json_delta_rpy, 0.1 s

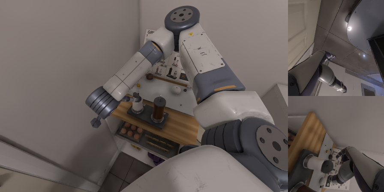R 452 -227 1022, -2 -77 -64, 100 -2 0, 45, tips 15 6 125, 15 87 125, 6 44 74, -10 40 66, -22 39 59. L 118 216 583, -98 2 -21, -20 -46 87, 96, tips 15 12 123, 21 -106 124, 4 -106 125, -13 -107 122, -28 -104 102. Base. Head -37 47. Camera 114 -48 1413, 55 -41 -73, -60 -80 0

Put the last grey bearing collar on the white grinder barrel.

{"right": {"position": {"x": -0.6, "y": -4.2, "z": -6.6}}}
